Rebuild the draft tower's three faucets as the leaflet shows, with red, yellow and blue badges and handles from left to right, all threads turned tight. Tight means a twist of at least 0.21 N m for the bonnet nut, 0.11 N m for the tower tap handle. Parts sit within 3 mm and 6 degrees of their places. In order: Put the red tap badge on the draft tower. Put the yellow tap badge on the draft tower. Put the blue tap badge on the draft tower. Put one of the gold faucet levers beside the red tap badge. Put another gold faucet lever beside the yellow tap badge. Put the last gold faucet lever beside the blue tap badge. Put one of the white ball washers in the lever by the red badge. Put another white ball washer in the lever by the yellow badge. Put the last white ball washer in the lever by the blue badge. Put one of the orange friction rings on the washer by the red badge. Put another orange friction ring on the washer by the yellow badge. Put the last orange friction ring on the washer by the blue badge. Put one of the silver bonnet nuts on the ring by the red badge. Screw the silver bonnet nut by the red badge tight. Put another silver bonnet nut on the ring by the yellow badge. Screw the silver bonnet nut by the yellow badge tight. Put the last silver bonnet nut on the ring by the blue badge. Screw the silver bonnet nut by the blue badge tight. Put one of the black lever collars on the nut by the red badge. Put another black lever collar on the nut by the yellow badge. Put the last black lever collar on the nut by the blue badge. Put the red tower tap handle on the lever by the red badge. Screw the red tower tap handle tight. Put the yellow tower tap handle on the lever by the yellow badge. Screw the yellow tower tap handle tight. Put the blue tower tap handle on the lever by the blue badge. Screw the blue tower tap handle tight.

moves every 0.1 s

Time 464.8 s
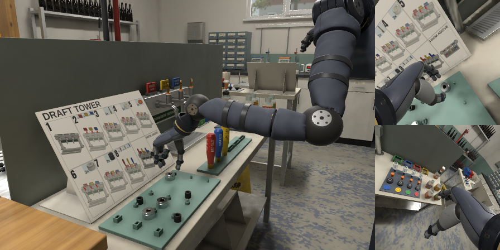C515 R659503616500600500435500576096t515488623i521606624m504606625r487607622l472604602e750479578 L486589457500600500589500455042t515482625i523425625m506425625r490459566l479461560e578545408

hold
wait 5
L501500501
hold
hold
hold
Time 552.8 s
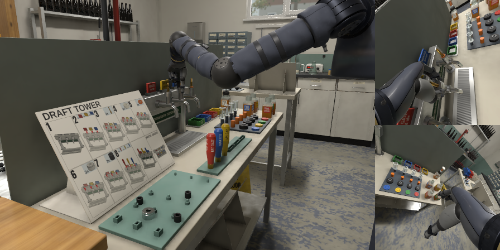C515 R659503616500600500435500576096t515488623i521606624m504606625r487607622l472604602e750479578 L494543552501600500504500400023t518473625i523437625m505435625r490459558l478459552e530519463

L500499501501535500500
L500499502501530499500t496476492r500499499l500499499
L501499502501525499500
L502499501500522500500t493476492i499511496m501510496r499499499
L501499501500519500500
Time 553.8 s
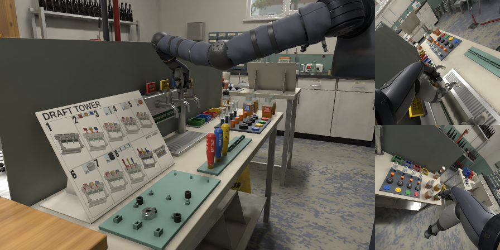C515 R659503616500600500435500576096t515488623i521606624m504606625r487607622l472604602e750479578 L494543552501600500438500422021t521473624i524438625m506435625r490457556l478458551e529507479

L500499503500508500500t495486496i499505499m500506498
Lt499497500i500501500m500501500
Lt500501500i500499500m500499500
Lt498502500i500498500m500497500
Lt497503500i500496500m500496500
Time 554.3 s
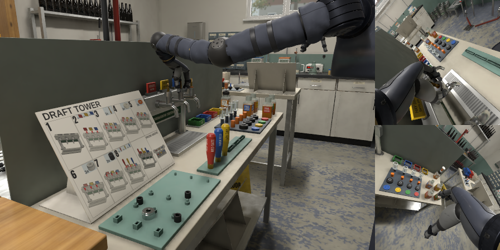C515 R659503616500600500435500576096t515488623i521606624m504606625r487607622l472604602e750479578 L494543553501600500434500425027t523477625i524436625m506433625r490457556l478458551e529504482

Lt496504499i500493500m500494500r500501501l500501501
Lt494504499i500492500m500494500r500500503
Lt493503499r500501504l501502505
L500500499t493502500i500497500l501501504
R500500499 Lt498500500r500503504
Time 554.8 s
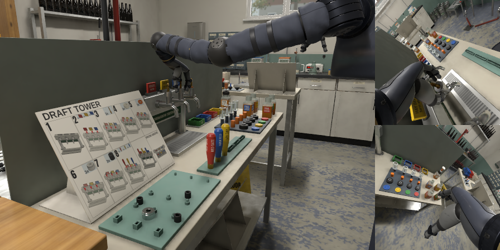C515 R659503616500600500435500576096t515488623i521606624m504606625r487607622l472604602e750479578 L494543553501600500433500425040t514482624i524428625m506427625r490458560l479460555e529504482

R499500499 L500500499500495499500t500498500i499499500r500502504l500501504
L500500499500484500500l500501504
L499501499500473500500r500500502
L499500499500465500500r500500502
R501499499 L500500500500462500500
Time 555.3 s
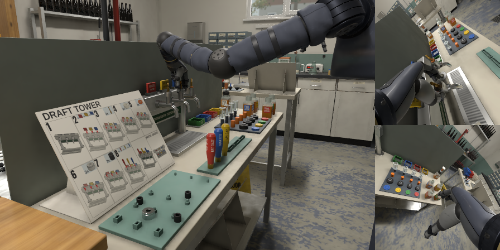C515 R659503616500600500435500576096t515488623i521606624m504606625r487607622l472604602e750479578 L494543553501600500470500404038t515480624i523427625m506427625r490460565l478461559e529513472

R502500500 L501500501500465500500
L500500501501473500500e501510481
L500499501501486500500
hold
hold
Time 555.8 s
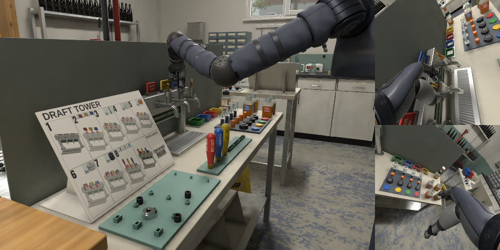C515 R659503616500600500435500576096t515488623i521606624m504606625r487607622l472604602e750479578 L494543553501600501502501400038t515480624i523427625m506427625r490460565l478461559e529518463

hold
hold
L499500499
L498500498t500497500i500503500m500504500
Lt500496500i500504500m500505500
L499500499499499500500m500505500
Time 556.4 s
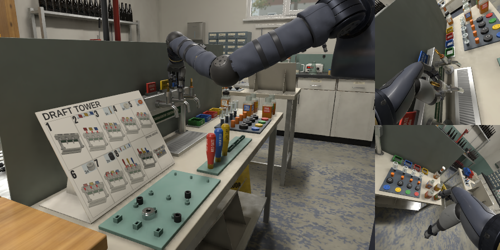C515 R659503616500600500435500576096t515488623i521606624m504606625r487607622l472604602e750479578 L494543553501600501502501400032t515477624i523430625m506431625r490460565l478461559e529518463

Lt500496500i500504500m500505500
L500499500500500500500t500502500i500504500m500505500
Lm500505500
Li500504500m500500499
Li500504500m500499499
Lt500499500i500499500m500501499
Lt501486497i499505498m500508498r500499499l501500499
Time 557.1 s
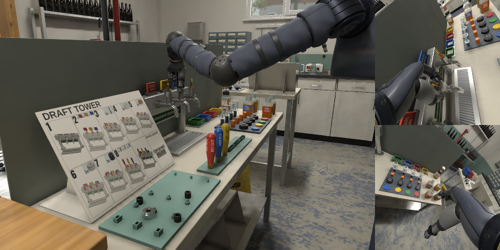C515 R659503616500600500435500576096t515488623i521606624m504606625r487607622l472604602e750479578 L493543553501600500502500400029t515479624i524434626m506434625r490460565l478461559e529517463

Lt503473492i498512496m500514495r500500497l501499497
Lt504465487i498517494m499518492
L501500500500501500500t504467488r500500497l501500497
L501500500500507500500t504467487i498517494m499518492r500500497l500500498
L501500500500513500500l500500498
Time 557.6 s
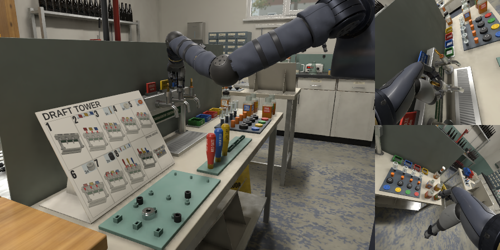C515 R659503616500600500435500576096t515488623i521606624m504606625r487607622l472604602e750479578 L493543553501600500498500400023t515474624i523435625m506436625r490460561l479460555e529517464

L501500500500516500500r500500497l500500498
L502500500500517500500
L502500499500518499500i498518494r500499498l500499498
L503500499500518499500
L503500499500518500500t497468488r500499498l500499498
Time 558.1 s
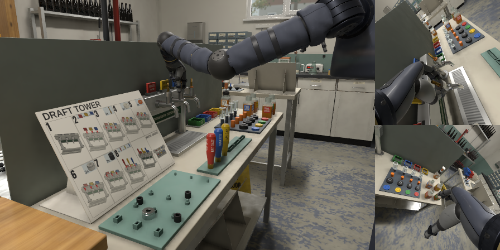C515 R659503616500600500435500576096t515488623i521606624m504606625r487607622l472604602e750479578 L493543553501600501471501404023t520474623i524435625m506438624r490460558l479460553e528513470

L503500499500518500500
L504500499500518500500t494468487m500515493r499499499l500499499
L504500499499518500500
L504500499499518500500
L504500498499517500500t493468487r500498499
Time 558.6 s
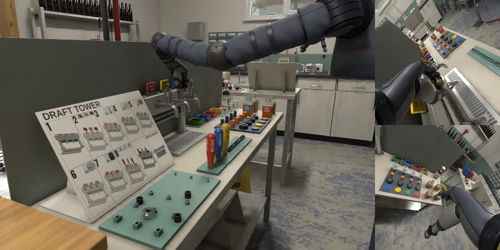C515 R659503616500600500435500576096t515488623i521606624m504606625r487607622l472604602e750479578 L493543553501600501441501419022t521474624i524435625m505439624r490459556l478458551e528506479

L504500498499511500500
R501499499 L503500498499505499500t491468487
hold
hold
Lt493475492i498514495m500511495
Lt497491498i499505499m500504499
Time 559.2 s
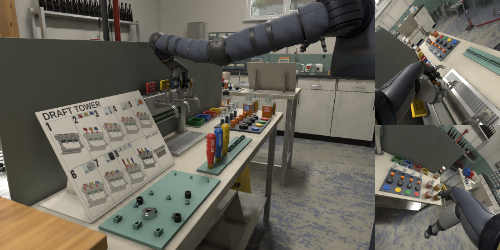C515 R659503616500600500435500576096t515488623i521606624m504606625r487607622l472604602e750479578 L493543553501600500435501424022t521474624i524435625m505439624r490457556l478458551e529503482

Lt500501500i500499500m500499500
L503500498t500502500i500498500m500497500
Lt500503500i500496500m500496500
Lt500503500i500496500m500496500
Lt497507500i500493500m501489500r500502504l500502504
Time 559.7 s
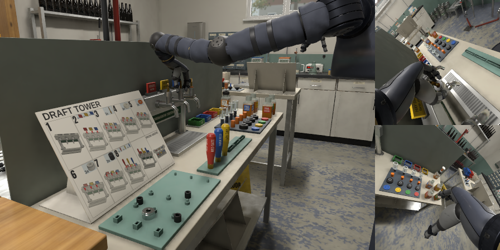C515 R659503616500600500435500576096t515488623i521606624m504606625r487607622l472604602e750479578 L494543553502600500434501425032t521479624i524430625m505433625r490457556l478458551e529503482

Lt496504500i500494500m501489500l500501503
Lt495502500m501493500r500502506l501502505
Ll501500503
L500498500r500500504l500500503
L500492500r500500502l500500502
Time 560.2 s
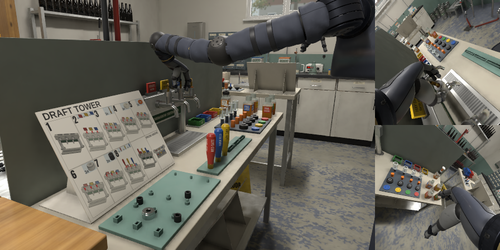C515 R659503616500600500435500576096t515488623i521606624m504606625r487607622l472604602e750479578 L494542553502600500434501425043t516482624i524425625m506424625r490459563l478460557e529503482

L500484500r500500502
L500479500r500500502l500500501
L500477499l501500501
L500477499
L500476497
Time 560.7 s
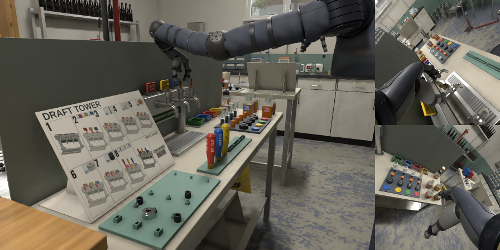C515 R659503616500600500435500576096t515488623i521606624m504606625r487607622l472604602e750479578 L494531552501600500434501425043t516482624i524425625m506424625r490459566l479460559e528499482

L498477486500498500500l500500501
L496478472500494500500
L495488457500491500500
L494500448500488500500e493520443
L494509444500486500500
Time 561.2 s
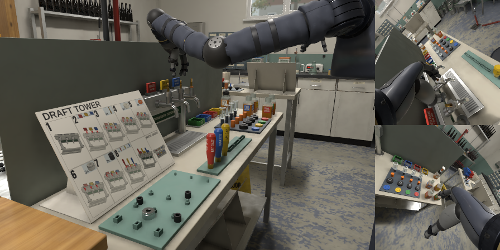C515 R659503616500600500435500576096t515488623i521606624m504606625r487607622l472604602e750479578 L492525536500600500444500417043t516482624i524425625m506424625r490459566l479461560e524504464

L494513445500484499500
L494517447500483499500
L494519448500482499500
L495520448500480500500
L495520448499480500500
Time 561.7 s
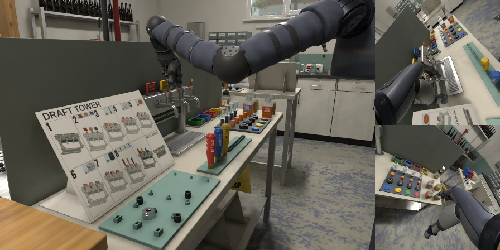C515 R659503616500600500435500576096t515488623i521606624m504606625r487607622l472604602e750479578 L489533508501600501473501404043t516482624i524425625m506424625r490459566l479461560e528511430

L495520450499480500500
L495520454500481499500
L496520456500481500500e526506461
L495522454499480500500e530519470
L495525451499478499500e534523473
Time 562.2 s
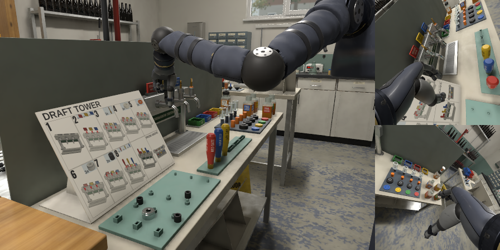C515 R659503616500600500435500576096t515488623i521606624m504606625r487607622l472604602e750479578 L486544482500600501510501400043t516482624i524425625m506424625r490459566l479461560e541513406

L495525450499477499500
L495526449499477500500
L495527448499478500500
L495528449499478500500
L495529450499478500500
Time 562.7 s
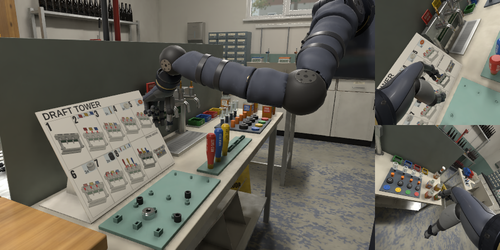C515 R659503616500600500435500576096t515488623i521606624m504606625r487607622l472604602e750479578 L482558453500600501553501415043t516482624i524425625m506424625r490459566l479461560e560523396

L495530450499479499500
L496530450499480499500
L496529451499481500500
L496529452499482500500
L495530453499484500500
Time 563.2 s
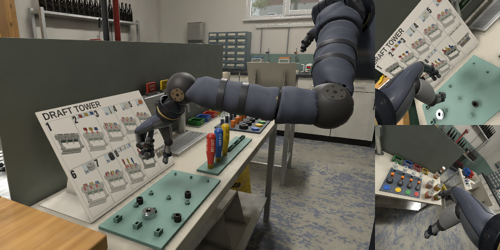C515 R659503616500600500435500576096t515488623i521606624m504606625r487607622l472604602e750479578 L480572429500600501577500437043t516482624i524425625m506424625r490459566l479461560e573530393

L495530453499485500500
L495530455499487500500
L496529459499489500500
L497524468499492500500
L498519479
